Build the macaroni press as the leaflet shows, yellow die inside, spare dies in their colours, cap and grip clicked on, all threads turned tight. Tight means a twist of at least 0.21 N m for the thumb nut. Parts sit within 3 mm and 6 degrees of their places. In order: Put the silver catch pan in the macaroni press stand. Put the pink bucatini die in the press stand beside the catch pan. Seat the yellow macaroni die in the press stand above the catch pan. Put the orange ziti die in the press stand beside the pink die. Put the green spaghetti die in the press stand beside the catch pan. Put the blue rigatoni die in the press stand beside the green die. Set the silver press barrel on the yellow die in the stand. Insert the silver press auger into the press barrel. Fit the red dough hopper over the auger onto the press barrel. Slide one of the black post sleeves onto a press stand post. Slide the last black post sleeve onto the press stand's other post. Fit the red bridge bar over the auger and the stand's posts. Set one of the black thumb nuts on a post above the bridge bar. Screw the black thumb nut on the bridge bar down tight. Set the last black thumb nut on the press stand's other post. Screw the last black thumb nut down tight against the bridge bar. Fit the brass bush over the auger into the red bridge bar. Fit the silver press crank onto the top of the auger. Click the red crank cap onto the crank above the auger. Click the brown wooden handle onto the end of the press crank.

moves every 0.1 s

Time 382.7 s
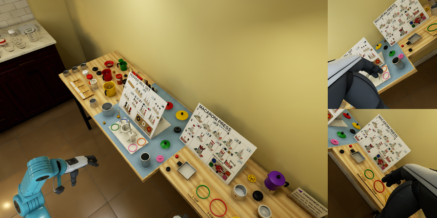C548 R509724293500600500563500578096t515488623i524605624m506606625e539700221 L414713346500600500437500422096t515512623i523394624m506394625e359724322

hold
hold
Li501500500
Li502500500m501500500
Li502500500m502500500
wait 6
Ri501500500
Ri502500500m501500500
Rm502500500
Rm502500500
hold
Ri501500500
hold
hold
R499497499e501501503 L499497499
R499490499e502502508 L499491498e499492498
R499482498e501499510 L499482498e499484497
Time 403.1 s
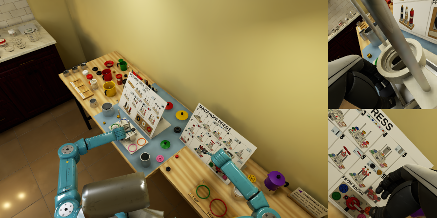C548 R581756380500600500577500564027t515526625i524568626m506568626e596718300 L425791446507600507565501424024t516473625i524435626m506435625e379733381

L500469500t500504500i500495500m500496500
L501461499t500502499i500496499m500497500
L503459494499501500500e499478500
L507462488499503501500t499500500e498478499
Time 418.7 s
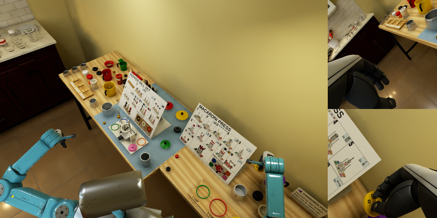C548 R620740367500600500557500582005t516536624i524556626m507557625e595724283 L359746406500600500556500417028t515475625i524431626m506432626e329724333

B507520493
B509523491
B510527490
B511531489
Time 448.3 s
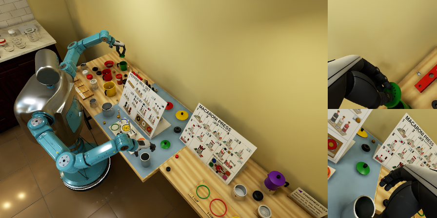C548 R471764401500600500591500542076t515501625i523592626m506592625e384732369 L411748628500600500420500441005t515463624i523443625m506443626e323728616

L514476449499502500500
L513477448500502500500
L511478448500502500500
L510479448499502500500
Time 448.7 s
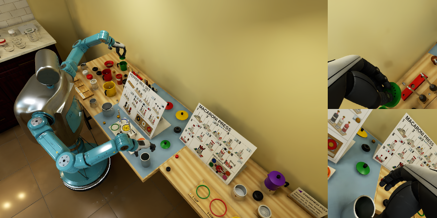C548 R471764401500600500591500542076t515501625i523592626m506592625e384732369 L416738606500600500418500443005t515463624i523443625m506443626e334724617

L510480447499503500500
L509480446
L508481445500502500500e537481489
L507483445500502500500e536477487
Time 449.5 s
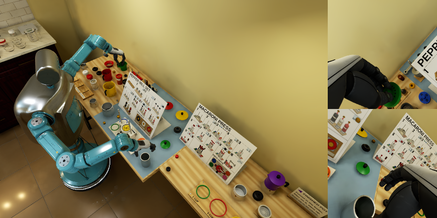C548 R471764401500600500591500542076t515501625i523592626m506592625e384732369 L421724560500600500415500448005t515463624i523443625m506443626e364707605

L501488443500502500500e521460471
L500489443500502500500e517458467
L500491443499503500500e512457464
L499493443e511461461
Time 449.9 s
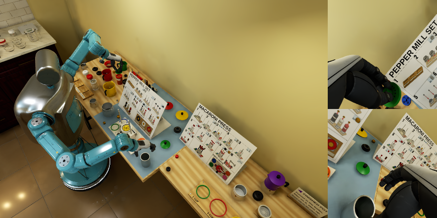C548 R471764401500600500591500542076t515501625i523592626m506592625e384732369 L421720536500600500413500451005t515463624i523443625m506443626e371689592

L497495443500502500500e515469458
L496498443500502500500e519478456
L495499442499503500500e518483455
L494503443e517487454
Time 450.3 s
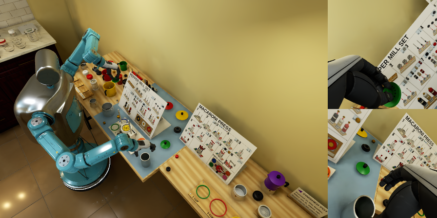C548 R471764401500600500591500542076t515501625i523592626m506592625e384732369 L419719512500600500412500453005t515463624i523443625m506443626e378679573

L493506443500502500500e515490452
L492511444500503500500t499489496m500506497e513493452
L491516445e511496453
L490523449499502500500
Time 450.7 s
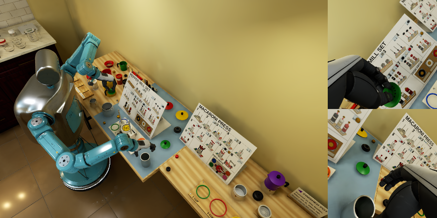C548 R471763401500600500591500542076t515501625i523592626m506592625e384732369 L415724489500600500410500456005t515463624i523443625m506443625e383675552

L490531453499502500500
L492539461
L494546470
L496551480500501500500
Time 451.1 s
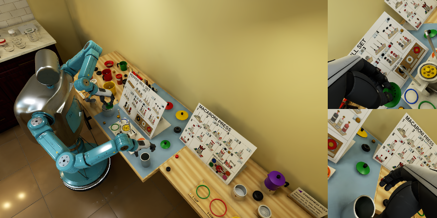C548 R471764401500600500591500542076t515501625i523592626m506592625e384732369 L412741473500600500410500457005t515463624i523443625m506443625e388680536

L497555489
L499557496e524540491
L500558499e529555495
Re500501500 L500557500e527562498
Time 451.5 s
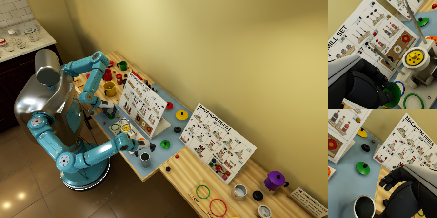C548 R471764401500600500591500542076t515501625i523592626m506592625e384732369 L412765472499600500409500458005t515463624i523443625m506443625e398696530

L500554500e521563500
L499547500e514556500
L500536500e508544501
L500522500e504528502
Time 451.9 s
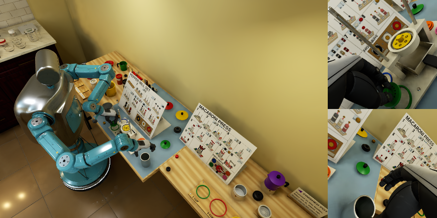C548 R471764401500600500591500542076t515501625i523592626m506592625e384732369 L411783471499600500409500458005t515463624i523443625m506443625e404719530

L500509500
hold
hold
hold
L501506500499500499500e501510503
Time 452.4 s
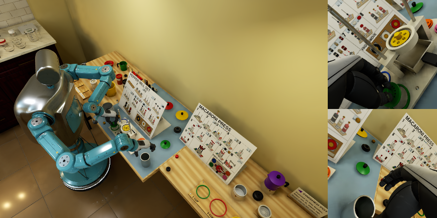C548 R471764401500600500591500542076t515501625i523592626m506592625e384732369 L412785471500600500409500458005t515463624i523443625m506443625e404722530

L501513500e501521503
L501514500e501522503
L501511500e500517502
L500508500e500513502
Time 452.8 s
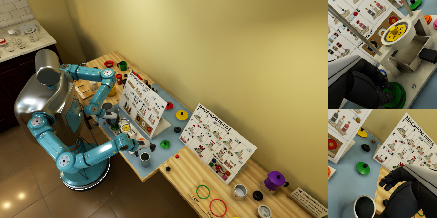C548 R471764401500600500591500542076t515501625i523592626m506592625e384732369 L412790471500600500409500458005t515463624i523443625m506443625e404730531

L499507500e499512500
L500505500
L500503500
hold
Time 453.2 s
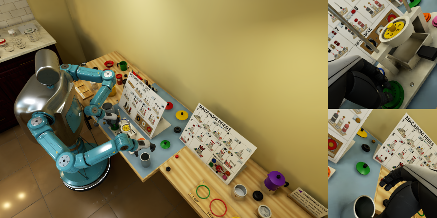C548 R471764401500600500591500542076t515501625i523592626m506592625e384732369 L412792471500600500409500458005t515463624i523443625m506443625e404733531

hold
hold
Lt500495499i500503499m500503499
Lt500501500i500501500m500501500
Li500499500m500499500
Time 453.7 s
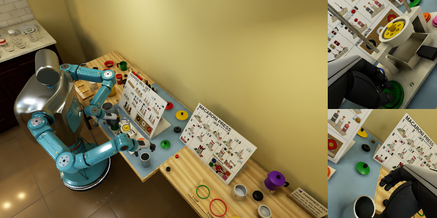C548 R471764401500600500591500542076t515501625i523592626m506592625e384732369 L412792471500600500409500458007t515465625i524443625m506443626e404733531

Lt500501500i500498500m500498500
Lt500501500i500497500m500497500
Lt500502500i500497500m500497500
Lt500508500i500491500m500491500
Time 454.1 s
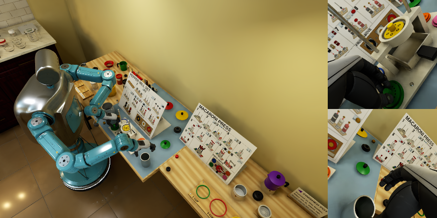C548 R471764401500600500591500542076t515501625i523592626m506592625e384732369 L412792471500600500409500458013t515467625i524440625m506439625e404733531

Lt500509500
hold
hold
hold
hold
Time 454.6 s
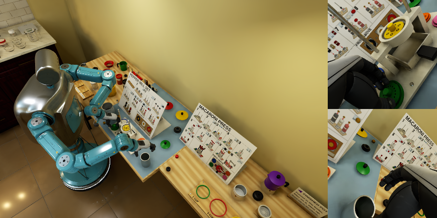C548 R471764401500600500591500542076t515501625i523592626m506592625e384732369 L412792471500600500409500458028t515475625i524432625m506432626e404733531

L500495500
L500486500
L500472501e501477502
L500459501e500456502
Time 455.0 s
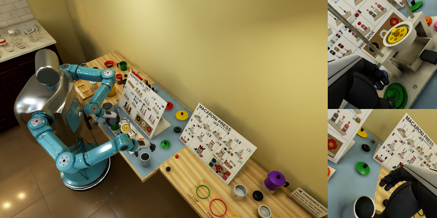C548 R471764401500600500591500542076t515501625i523592626m506592625e384732369 L412786472501600500409500458028t515475625i524432625m506432626e404729531

L501450503500501500500e496440504
L501445507e491435510
Re500501500 L501444512e485434515
L502446517500501501500e479437520
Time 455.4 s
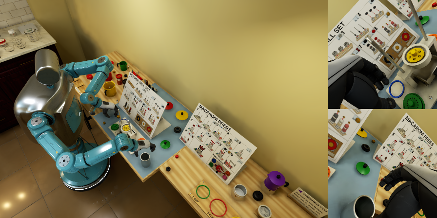C548 R471764401500600500591500542076t515501625i523592626m506592625e384732369 L412764474501600499409500459028t515475625i524432625m506432626e401703535

L503448522500502501500e477447527
L503450528500502500500e481465534
L504454534501503500500e480472540
L505459539501503500500e476474544
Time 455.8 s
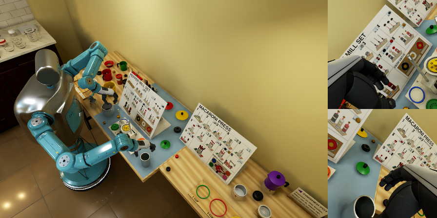C548 R471764401500600500591500542076t515501625i523592626m506592625e384732369 L414743486500600499408500462028t515475625i524432625m506432626e392686549

L505463543500503500500e477484547
L505468547500503500500e479495550
L506473550501504500500
L507478552501504500500
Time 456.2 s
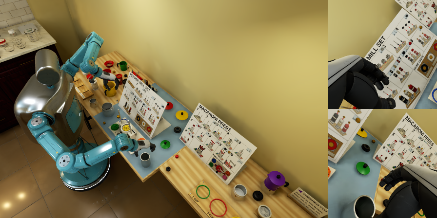C548 R471764401500600500591500542076t515501625i523592626m506592625e384732369 L416729505501600499406500467028t515475625i524432625m506432626e383682570

L507483554500504500500
L507488555500505500500
L507492556501505500500e473520545
L506496556501504500500e471522541
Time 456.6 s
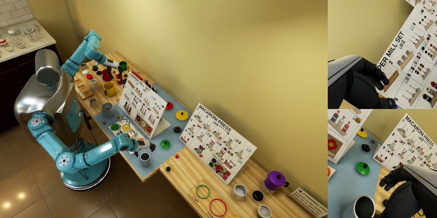C548 R471764401500600500591500542076t515501625i523592626m506592625e384732369 L419723528501600499404500473028t515475625i524432625m506432626e373690590

L506501556501504500500e471527538
L507507557500504500500e471531534
L507513555500504500500e470531530
L506518551501504500500e472533526
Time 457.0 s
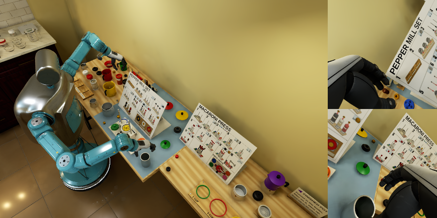C548 R471764401500600500591500542076t515501625i523592626m506592625e384732369 L422726551500600499402500479028t515475625i524432625m506432626e360702605

L505523542501504500500
L504527529
L502532516500501500500
L500538506
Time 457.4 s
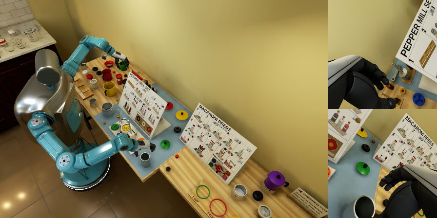C548 R471764401500600500591500542076t515501625i523592626m506592625e384732369 L424737565500600499402500483028t515475625i524432625m506432626e352713612

L500544501
L500549500
L500546500
L500535499
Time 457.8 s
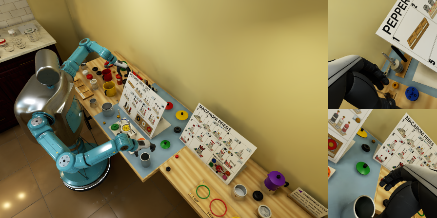C548 R471764401500600500591500542076t515501625i523592626m506592625e384732369 L424756565500600499402500483028t515475625i524432625m506432626e349720614

L500521499
L500509500
hold
hold
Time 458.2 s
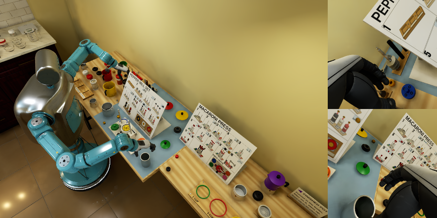C548 R471764401500600500591500542076t515501625i523592626m506592625e384732369 L424762565500600499402500483028t515475625i524432625m506432626e348722614

L504506500
L508514499
L514523499
L518530499
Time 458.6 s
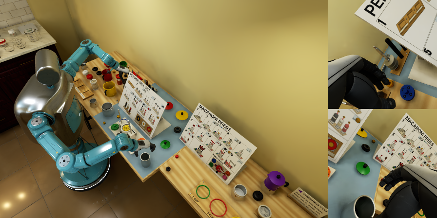C548 R471764401500600500591500542076t515501625i523592626m506592625e384732369 L427767565500600499402500483028t515475625i524432625m506432626e351722613

L520534499e515501496
L519534499
L515526499
L510518499
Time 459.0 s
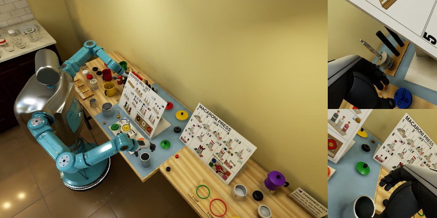C548 R471764401500600500591500542076t515501625i523592626m506592625e384732369 L434780564500600499402500483028t515475625i524432625m506432626e357723611

L506509500
hold
hold
hold
hold
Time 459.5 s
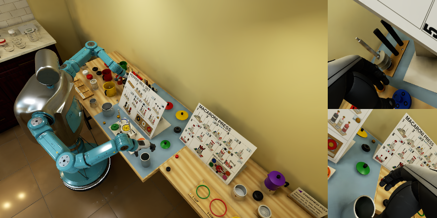C548 R471764401500600500591500542076t515501625i523592626m506592625e384732369 L436783564500600499402500483028t515475625i524432625m506432626e359724611

L500505500
L500512500
L500519500
L499522500t500496500i500503500m500503500
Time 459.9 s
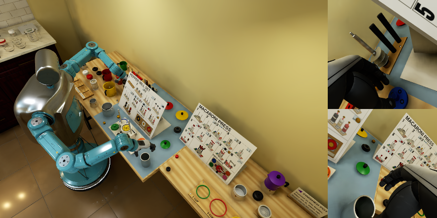C548 R471764401500600500591500542076t515501625i523592626m506592625e384732369 L436788564500600499402500483028t515475625i524432625m506432626e359725611

L499520499501500500500t500493500i500505500m500505500
L500516499m500505500
L500509500t500494500i500505500m500506500
Lt500495500i500505500m500506500
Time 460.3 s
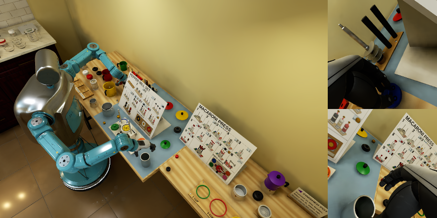C548 R471764401500600500591500542076t515501625i523592626m506592625e384732369 L436794564500600500402500482014t515467625i524438625m506438626e361727610

Lt500495500i500505500m500506500
L500500500t500495500i500505500m500506500
Lt500499500i500505500m500503500
Li500506500m500500499
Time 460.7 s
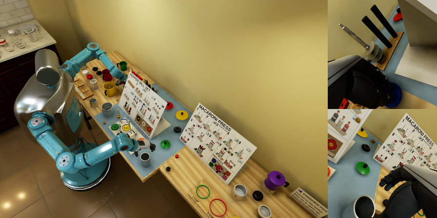C548 R471764401500600500591500542076t515501625i523592626m506592625e384732369 L436794564500600500402500482008t515465625i524443626m506443626e360727610

Lt500494498i499501499m500503498
Lt501489497i499502499m500505498
hold
Li499503498
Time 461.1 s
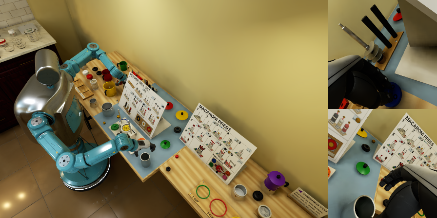C548 R471764401500600500591500542076t515501625i523592626m506592625e384732369 L435794564500600500402500482006t515463625i524443626m506443626e360727610

Li499504498m500505498
L500494500
L500484500
L500471500
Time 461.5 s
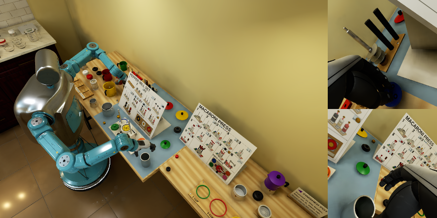C548 R471764401500600500591500542076t515501625i523592626m506592625e384732369 L435789564500600500402500482006t516463625i524443625m506443626e360727610

L500459500e496486501
L500450500
L500445500
L500443500
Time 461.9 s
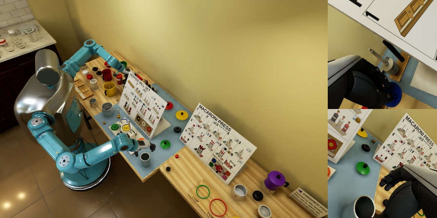C548 R471764401500600500591500542076t515501625i523592626m506592625e384732369 L435768564501600500402501483006t516463625i524443625m506443626e358721611

L500442500
L501442500e502480496
L500442500
L500443500
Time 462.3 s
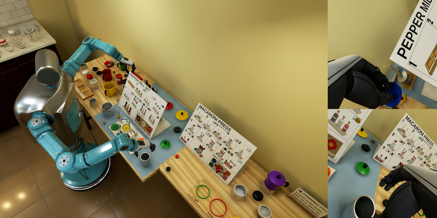C548 R471764401500600500591500542076t515501625i523592626m506592625e384732369 L435744564501600500402500483006t516463625i524443625m506443626e359713609

L500446500
L501452499
L500462499
L499472494
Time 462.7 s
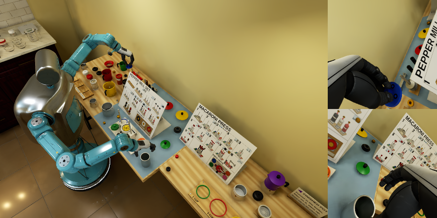C548 R471764401500600500591500542076t515501625i523592626m506592625e384732369 L435725564500600500402500483006t516463625i524443625m506443626e362706606

L499480487e507485491
L498484474e510482488
L496485460e516481483
L494486449e520478477
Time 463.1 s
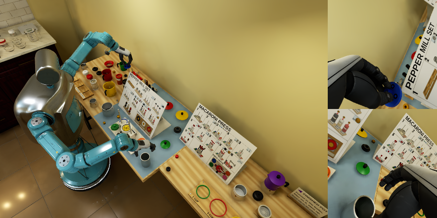C548 R471764401500600500591500542076t515501625i523592626m506592625e384732369 L434718551500600500402500483006t516463625i524443625m506443626e366699601

L494488445e522477472
L494490444t499491497m500506497e521476469
L494492443t500490496e521477466
L493495443t500489496i499505498e520479464
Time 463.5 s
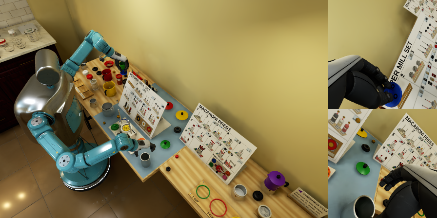C548 R471763401500600500591500542076t515501625i523592626m506592625e384732369 L431714527500600500402500482006t516463624i524443625m507443626e375689588

L493499443m499506497e520482461
L494504443e519485459
L494508443e517488458
L494514445e516492458
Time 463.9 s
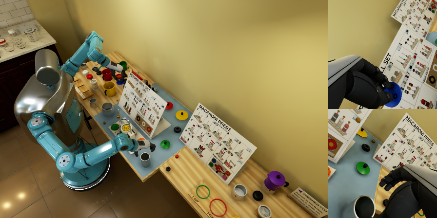C548 R471764401500600500591500542076t515501625i523592626m506592625e384732369 L428717504500600500402500482005t516463624i524443625m506443625e383683571

L494521448e516497459
L495530455e516503464
L496538464e515508471
L497545475e514512480
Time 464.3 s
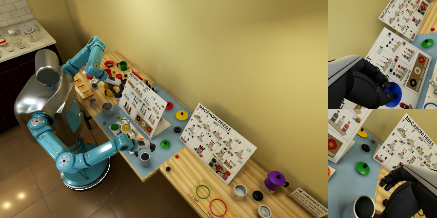C548 R471764401500600500591500542076t515501625i523592626m506592625e384732369 L426730486500600501402500482005t516463624i524443625m506443625e389683555

L498551485
L499555494
L500557498
L500557500e514526497
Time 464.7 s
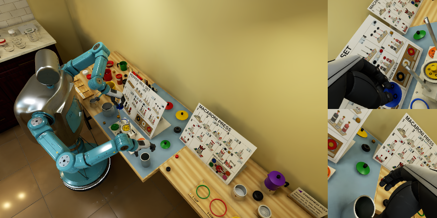C548 R471764401500600500591500542076t515501625i523592626m506592625e384732369 L426753483500600500402500482005t516463624i524443625m506443625e396692551

Re500497499 L500557500e513524496
L500556500e512526493
L500554500e512527493
L500547500e509524493
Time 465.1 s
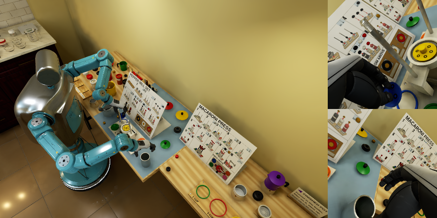C548 R471764401500600500591500542076t515501625i523592626m506592625e384732369 L426776483500600500402500482005t516463624i524443625m506443625e401703548

L500535500
L499521500
L500510500
hold
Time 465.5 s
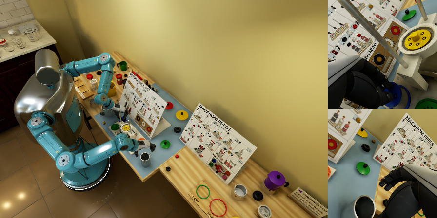C548 R471764401500600500591500542076t515501625i523592626m506592625e384731369 L426784483500600500402500482005t516463624i524443625m506443625e403709547

Lt499489497i499504499m500506498
hold
hold
hold
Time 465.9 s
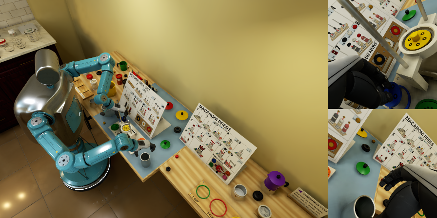C548 R471764401500600500591500542076t515501625i523592626m506592625e384731369 L426784483500600500402500482006t515463625i524443625m506443626e403709547

L499506501
L499512501499501501500
L499514501
L500511501500500500500
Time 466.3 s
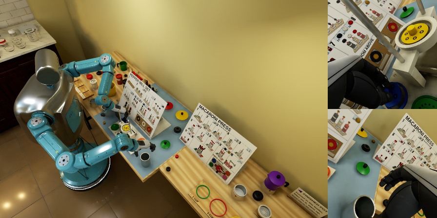C548 R471764401500600500591500542076t515501625i523592626m506592625e384731369 L426789484499600500401499483006t515463625i524443625m506443626e403711547

L500508500
L500506500
L500505500
L500503500
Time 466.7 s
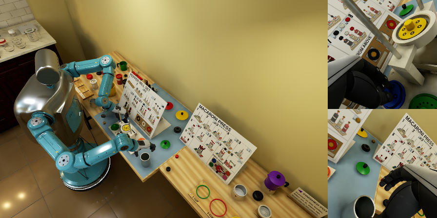C548 R471764401500600500591500542076t515501625i523592626m506592625e384731369 L425791484500600500401500483005t515463625i524443625m506443626e404713546

hold
L500501500
hold
hold
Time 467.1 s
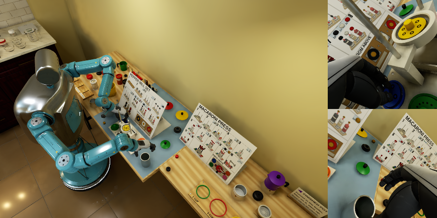C548 R471764401500600500591500542076t515501625i523592626m506592625e384731369 L426791484500600500401500483005t515463625i524443625m506443626e404713546

R500505500 Lt499492498i499504499m500505498
R500510500 Lt500497499i500501499m500502499
R501513500 Lt500501500i500499500m500499500
R501512500 L500499500t500500499m500499500
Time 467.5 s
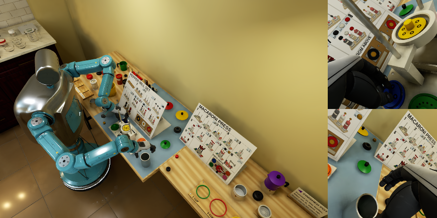C548 R472768401500600500591500542076t515501625i523592626m506592625e383733369 L426791484500600500401500483008t515465625i524442625m506442626e404713546

R500507501 L500491500t500501500i500499500
L500479500t500501500i500499500m500499500
R500500500 L500464500t500504500i500495500m500495500e494476506
L500453500t500509500i500490500m500490500e492470506
